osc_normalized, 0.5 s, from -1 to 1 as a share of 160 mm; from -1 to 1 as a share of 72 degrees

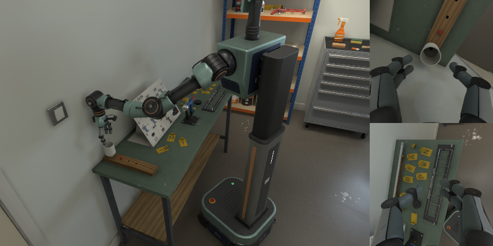R 514 -389 262, 48 -17 -86, -74 -60 -29, 33, tips 0 -26 145, 12 25 147, -12 24 147. L 480 639 169, 0 -1 -100, -74 67 0, 74, tips 0 46 146, 12 -45 146, -12 -45 147. Base. Camera -615 1016 979, 62 -54 -57, -67 -74 -3

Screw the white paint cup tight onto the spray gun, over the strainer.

[0.000, 0.000, 0.000, 0.000, 0.000, 0.000, 0.47, 0.000, 0.000, 0.000, 0.000, 0.000, 0.000, 0.000, 0.000, 0.000, 0.002, -0.001, -0.062, 0.000, 0.000, 0.000, -0.17, 0.000, 0.000, 0.000, 0.000, 0.000, 0.000, 0.000, 0.000, 0.000, 0.000, 0.000, 0.000]
